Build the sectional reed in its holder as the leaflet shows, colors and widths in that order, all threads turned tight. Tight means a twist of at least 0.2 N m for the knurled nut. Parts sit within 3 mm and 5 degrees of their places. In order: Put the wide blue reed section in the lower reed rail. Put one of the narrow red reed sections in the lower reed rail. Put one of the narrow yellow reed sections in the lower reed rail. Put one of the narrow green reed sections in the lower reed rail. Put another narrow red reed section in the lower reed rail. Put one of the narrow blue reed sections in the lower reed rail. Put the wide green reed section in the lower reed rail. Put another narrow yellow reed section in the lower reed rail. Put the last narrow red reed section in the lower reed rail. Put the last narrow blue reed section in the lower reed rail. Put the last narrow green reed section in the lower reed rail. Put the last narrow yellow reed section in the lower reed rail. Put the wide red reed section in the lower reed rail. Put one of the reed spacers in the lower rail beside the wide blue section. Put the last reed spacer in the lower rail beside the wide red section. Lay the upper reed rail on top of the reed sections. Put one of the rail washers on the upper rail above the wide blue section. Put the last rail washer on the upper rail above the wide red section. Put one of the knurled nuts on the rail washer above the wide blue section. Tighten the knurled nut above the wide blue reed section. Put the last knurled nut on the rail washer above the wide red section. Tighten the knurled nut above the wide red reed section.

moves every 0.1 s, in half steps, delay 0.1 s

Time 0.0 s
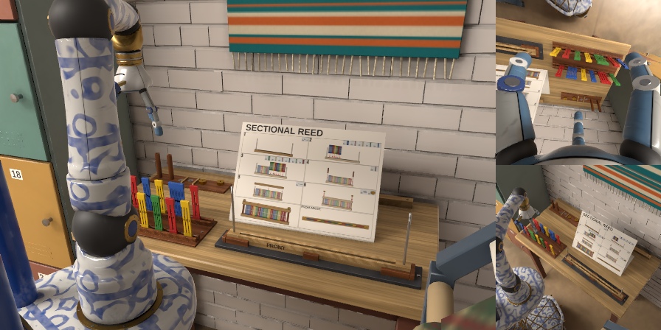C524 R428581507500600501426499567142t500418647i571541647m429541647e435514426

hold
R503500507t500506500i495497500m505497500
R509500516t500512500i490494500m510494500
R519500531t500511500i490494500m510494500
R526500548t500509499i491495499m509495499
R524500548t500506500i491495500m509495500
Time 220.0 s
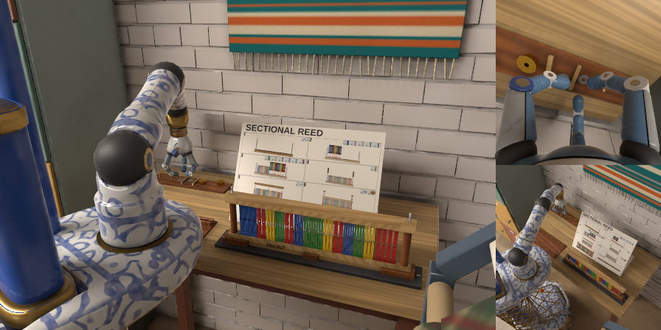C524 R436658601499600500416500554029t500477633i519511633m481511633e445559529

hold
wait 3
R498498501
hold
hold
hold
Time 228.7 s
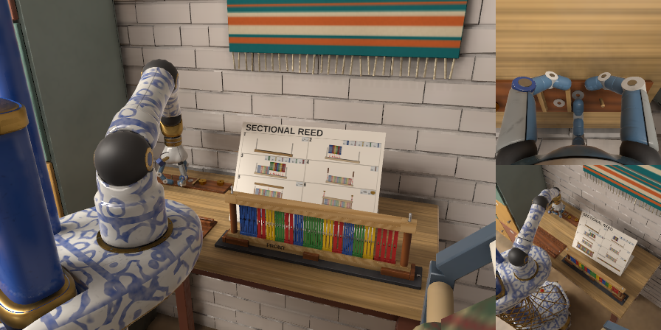C524 R431664595499600499439501579031t500480633i516509632m473515632e441557528

Rt500503500i496498500
Rt500503500i496498500
Rt500503500i496498500m500500501
Rt500503500i496498500
Rt500503500i496498500
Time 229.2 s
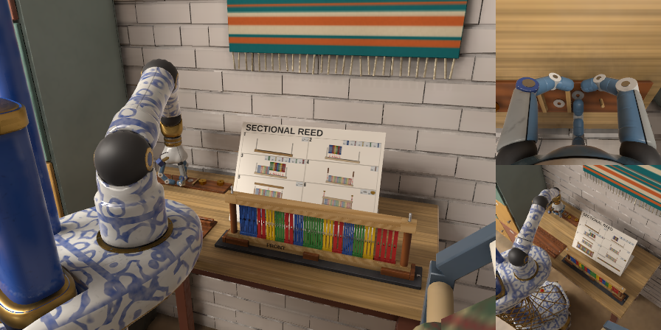C524 R431664595499600499439501579024t500484633i511506633m473515632e441557528

Rt500503500i496497500
Rt500504500i496497500
Rt500504500i496498500
Rt500504500
Rt500505500
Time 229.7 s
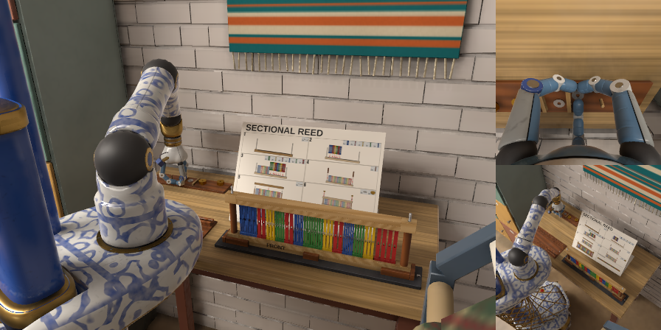C524 R431664595499600499439501579016t500489633i505503633m473515632e441557528

Rt500505500
Rt500501499i499499499
R500502500t500503498i496496497m504497499
Rt500504497i494495496m506496498
Rt500504497
R499500498t500500498i499498497m505497499
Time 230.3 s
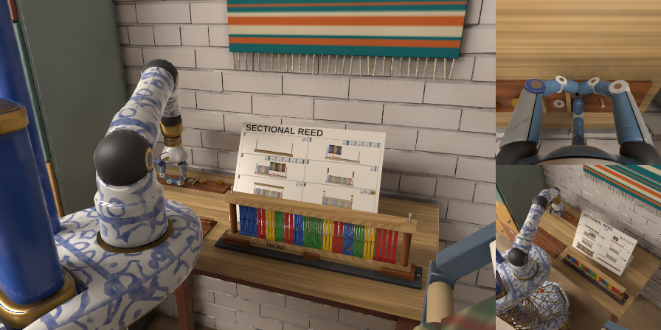C524 R431664595499600499439501579011t500492633i503504633m477513631e441557528

R499498498502500499500t500494499i507502499m506497501
Rt500491500i512505500m507496501
Rt500491501m507496501
Rt500494501m506497500
Rt500498500m502499500
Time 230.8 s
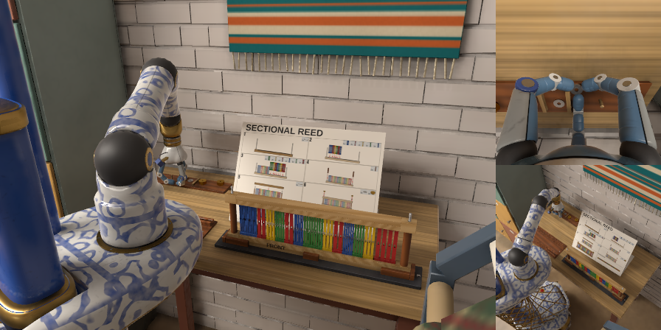C524 R431664595500600499439500579019t500483633i513508633m484509633e441556528

hold
hold
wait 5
Rt500505500i495497500m505497500
hold
Rt500505500
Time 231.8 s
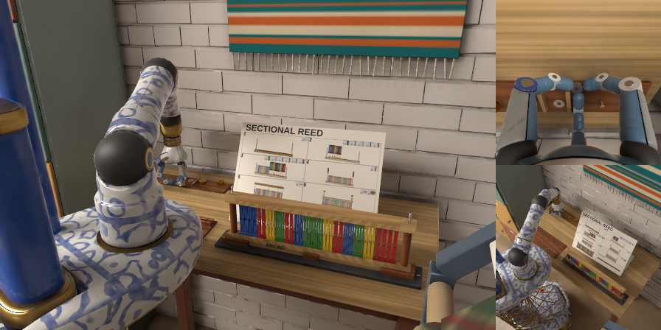C524 R431664595500600499439500579015t500484633i513508633m487508633e441556528

Rt500500499i499499499m501499499
Rt500502497i496497496m504497496
Rt500503497i494497495m506497495
hold
R502502499
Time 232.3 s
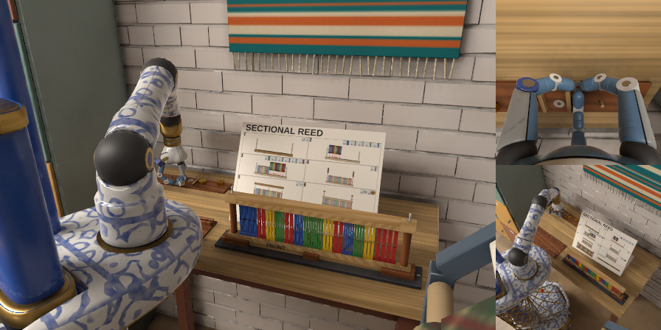C524 R431664595500600499439500579013t500484633i513507633m488507633e441556528

Rm505497497
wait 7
R500494500
R500488500
R500482500
R502478499
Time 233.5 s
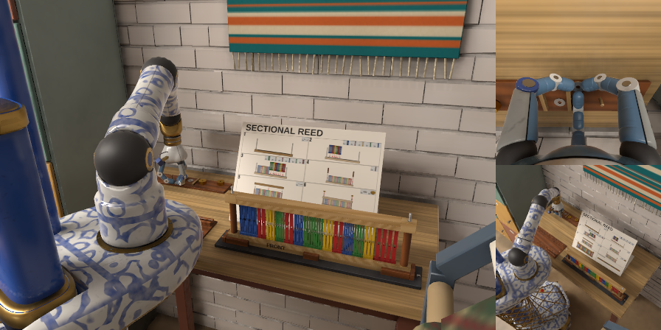C524 R431663595500600499439500579013t500485633i512507633m487507633e441555528

R506472489500502500500
R513466475500504500500
R529460452500508500500
R540460429500512500500
R544460418500514500500
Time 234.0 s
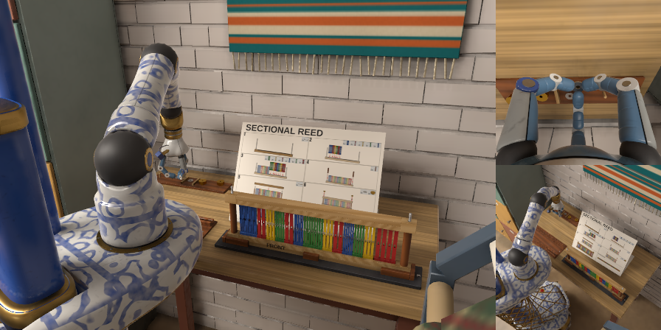C524 R434655589500600500442500581013t500485633i512507633m487507633e444544523

R546458418497514499500
R548458417497512499500
R546460418498512501500
R545460416498514501500
R547458415498514501500
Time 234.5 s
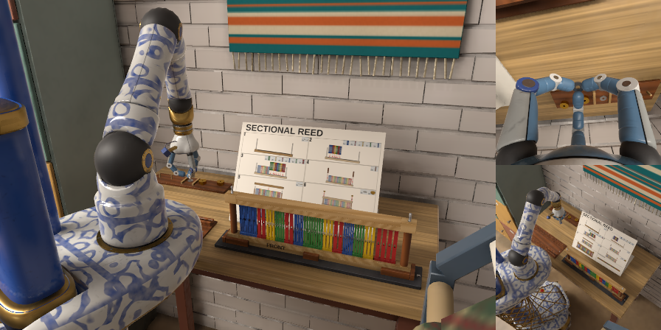C524 R447644566500600501453499588013t500485633i512507633m487507633e450524508

R548458417496514500500
R546460418496514500500
R546460418498514501500
R546460418498512501500
R548458417497512499500
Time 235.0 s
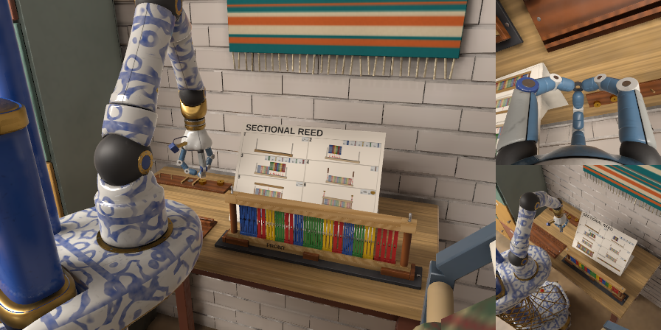C524 R460633543500600501465499594013t500485633i512507633m487507633e453509489

R548460417497514499500
R545460416498514501500i495497497m506497496
R546460418498512501500
R548458417498514501500
R547460419497514499500
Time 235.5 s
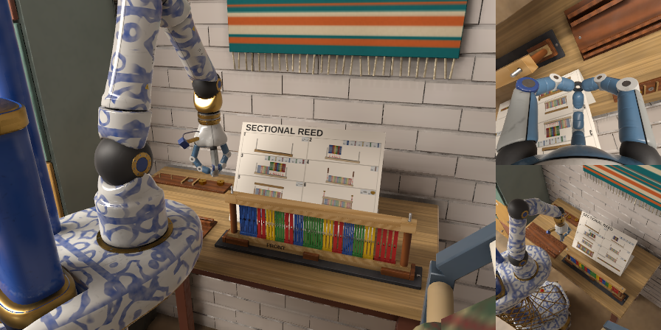C524 R473622520500600501477499597013t500485633i513507633m488507633e450500469

R542472424497512499500
R538486434498510501500
R526506460498506501500
R510518484
R501514497497502499500
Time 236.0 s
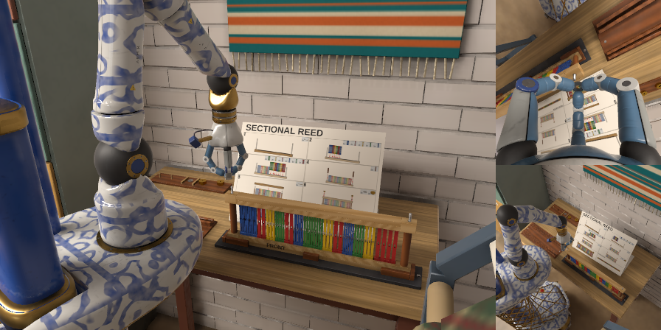C524 R483616502500600501487499599013t500485633i513507633m488507633e445497458

R500504500
hold
hold
hold
R505508502
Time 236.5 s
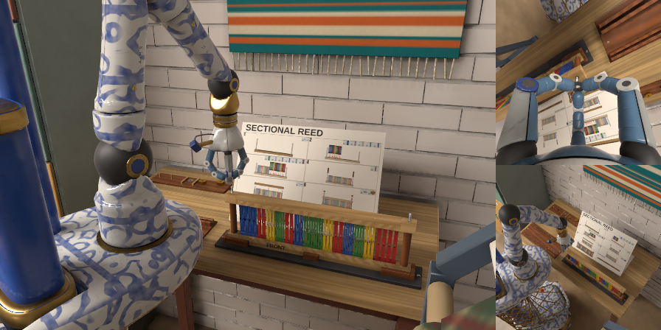C524 R483618501500600500488500599013t500485633i513507633m488507633e447497459

R511514504
R511516504
R508516503
R503510501
hold
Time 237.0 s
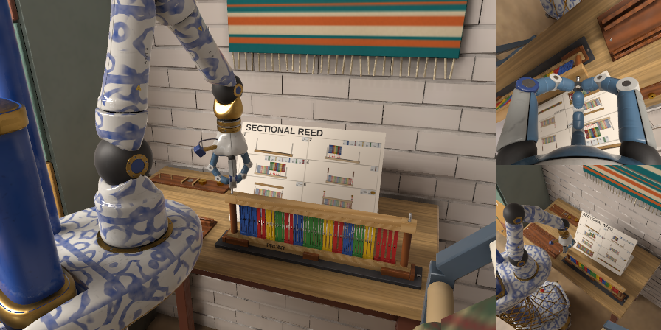C524 R486622502500600500488500599013t500485633i513507633m488507633e450498462

hold
hold
R500502500
R500506500
R500506500
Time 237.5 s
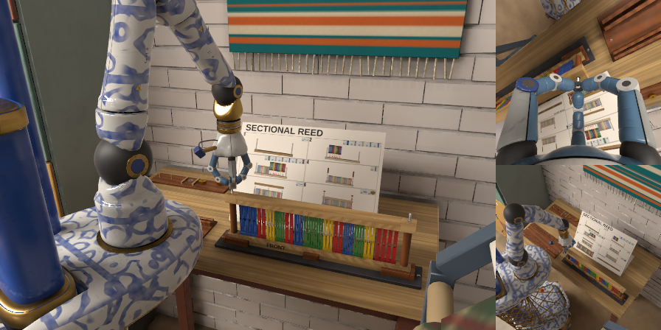C524 R485623502500600500488500599013t500485633i513507633m488507633e450498462

R500506500
hold
hold
hold
R500506500
R500514500
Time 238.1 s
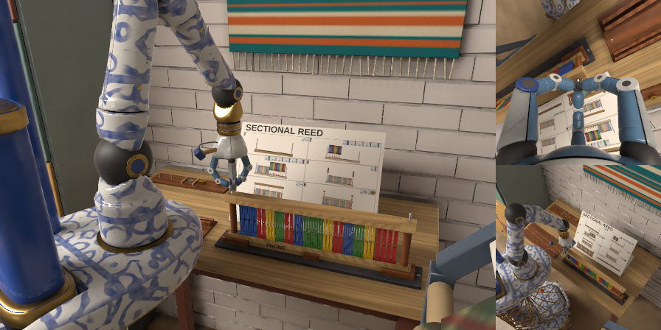C524 R485624502500600500488500599013t500485633i513507633m488507633e451499463

R500518500
R500516500
R500508500
hold
hold
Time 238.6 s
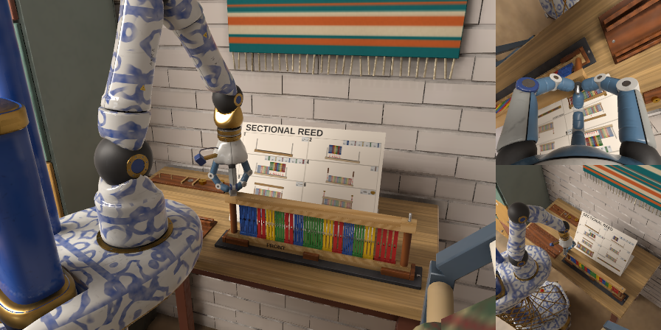C524 R485628502500600500488500599013t500485633i513507633m488507633e454500465

Rt500503499i496498497m505498497
Rt500501500i498499499m502499499
Rt500499500i501500500m499500500
Rt500498500i501501500m499501500
Rt500497500i502501500m498501500
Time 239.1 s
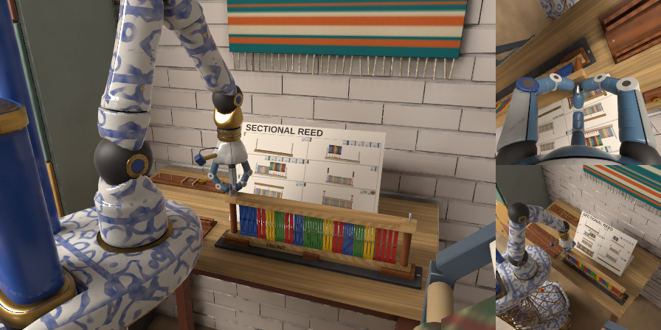C524 R485628502500600500488500599014t500484633i513507633m487507633e454500465

Rt500494500i506504500m494504500
Rt500489501i510506500m490506500
Rt500486501i513508500m487508500
Rt500490501
Rt500495500
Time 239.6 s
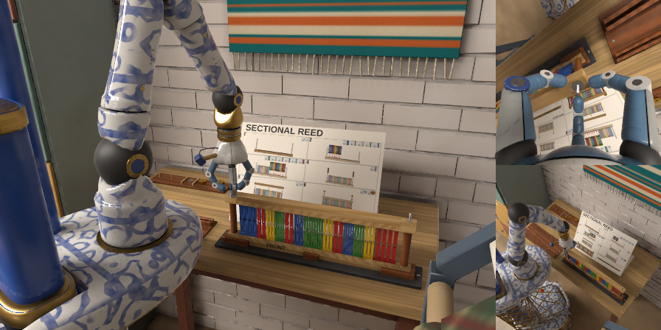C524 R485627502500600500488500599040t500471634i524514633m477514633e454500465

hold
Rt500500499
hold
Ri500500499
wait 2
R500498500
R500486500
R500472500
R498448505
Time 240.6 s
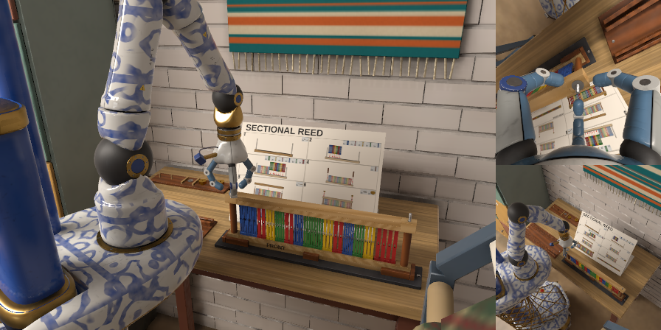C524 R485626502500600500488500599048t500468633i528516632m473516633e453499465

R493434519501502502500
R479452547500508500500
R470482575498512501500
R466510590498512501500
R464532591500512500500
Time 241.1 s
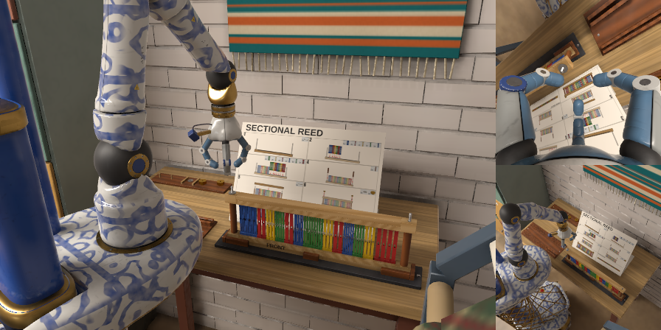C524 R481615512500600500493500600048t500468633i528516632m473516633e447498462

R461540588502514499500
R462542590503514501500
R462542590503514501500
R462542590502514499500
R462540590502512499500
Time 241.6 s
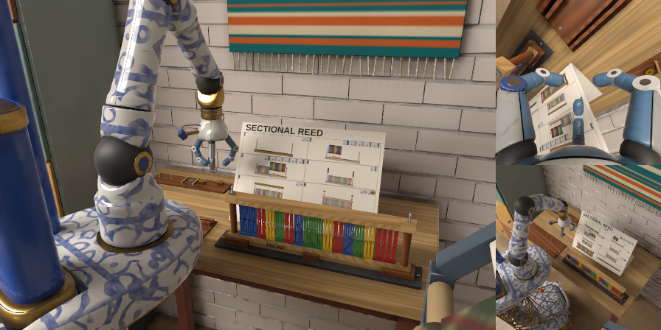C524 R471625537500600499506501600048t500468633i528516632m473516633e454505482

R464540589502512499500
R464542589502514499500
R464542589503514501500
R464542589503514501500
R464542589502514499500
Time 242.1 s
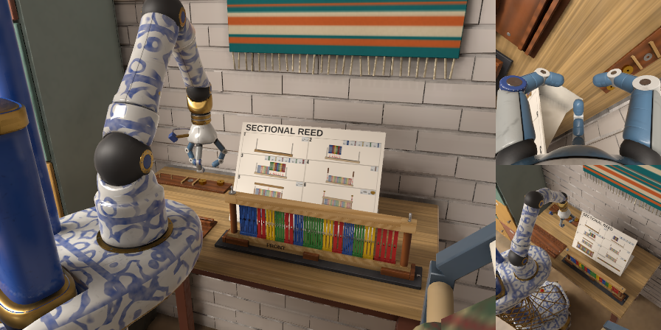C524 R460636562500600499518501598048t500468633i528516632m473516633e453519503

R464542591504512498500
R464542589504512498500
R464542589502514499500
R464542589502514499500
R466540586504512500500
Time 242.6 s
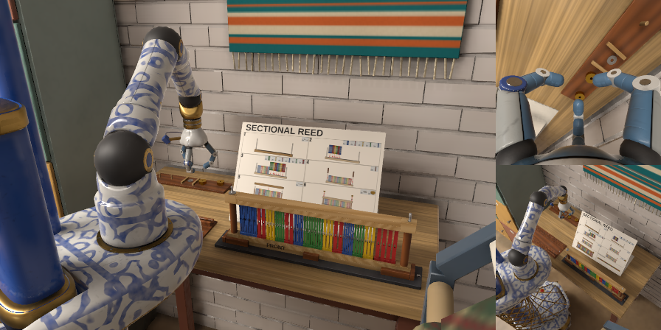C524 R450647587500600498531502595048t500468633i528516632m473516633e447539520

R470538575504512500500
R482534548
R494528520502502499500
R499516507
hold
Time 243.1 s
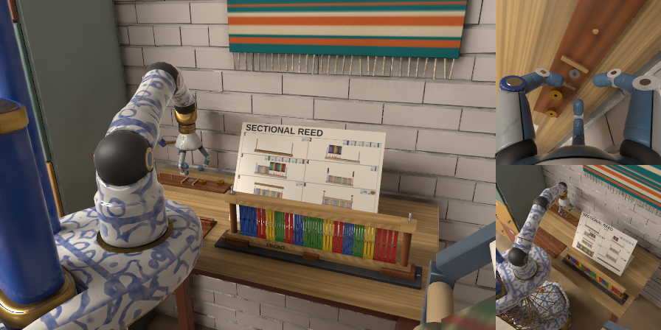C524 R443656602500600499538501592048t500468633i528516632m473516633e442560529

hold
hold
R503508501501500502500
R502520504501502502500
R501526502
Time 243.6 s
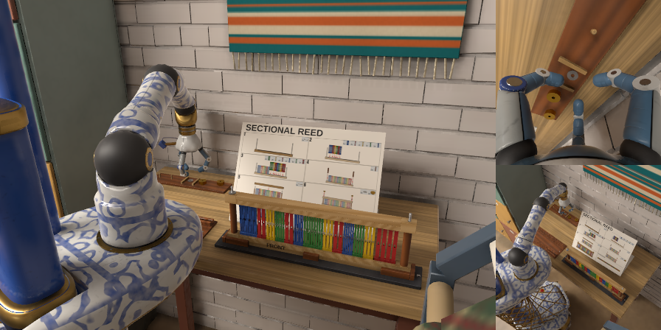C524 R443658603500600500538501592048t500468633i528516632m473516633e442561529

R500528500
R501520502
R502514504
R502506505
R503500507
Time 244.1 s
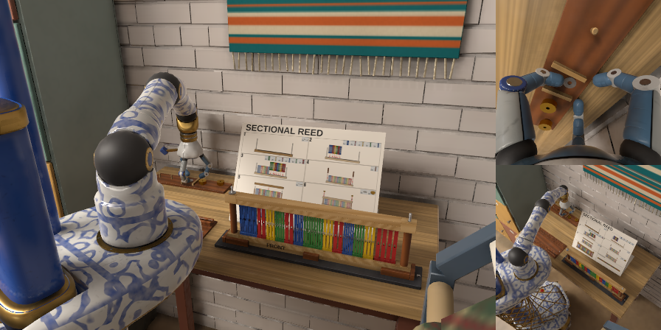C524 R443664604499600500539501592048t500468633i528516632m473516633e442566530

hold
hold
hold
Rt500505500i495497501m504497500
Rt500510500i490495501m509495500
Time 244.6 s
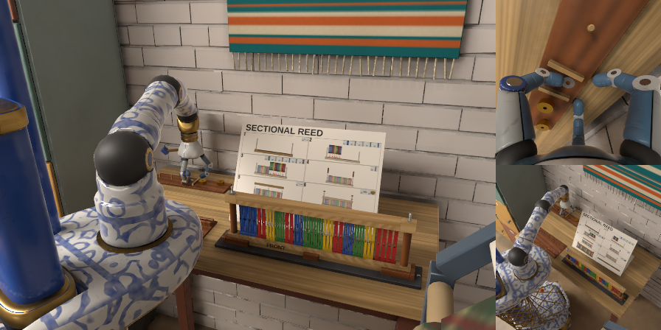C524 R444664605499600500539500592047t500468633i528516632m473516633e443568531

Rt500510500i490494500m511494500
Ri498499499m505497499
Rt500504499i503501499m505496499
R500500500t500502500i504502500
Rt500502500
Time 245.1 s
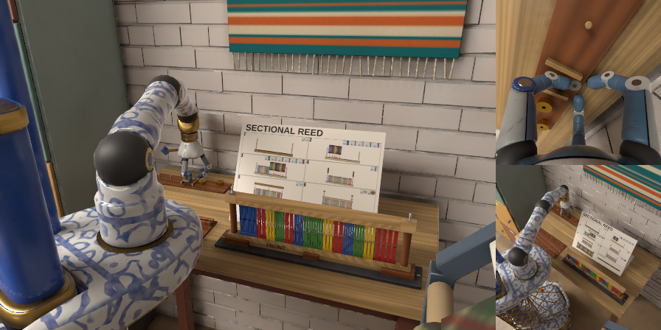C524 R444664605499600500539500592029t500480633i521512632m481511633e443568531

Rt500499499i496498499m503498498
Rt500505496i489494495m509494494
Rt500510493i483490489m515490488
Rt500512493i483490488m516490488
Rt500497503i503502504m494503504
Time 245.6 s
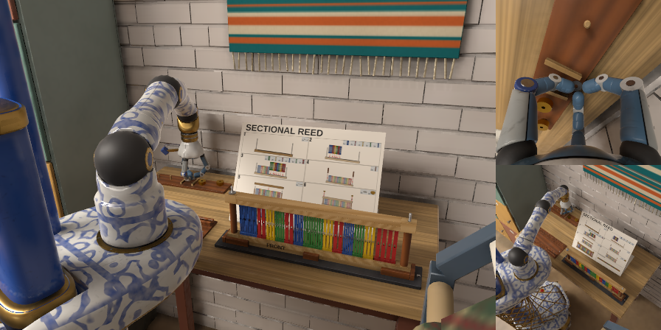C524 R444664605499600500539500592006t500487628i510506626m493504626e443568531

Ri507504508m490507509
hold
Ri503502503m495503503
hold
Rt500500501
Rt500500501
